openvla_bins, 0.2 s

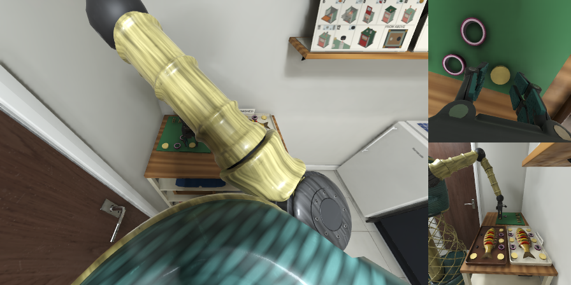R -146 -1 957, 0 63 78, 100 1 0, 56. Base. Head -40 51. Camera 789, 0 -64 -77

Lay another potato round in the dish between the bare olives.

129 130 131 128 128 128 126 128 128 128 128 128
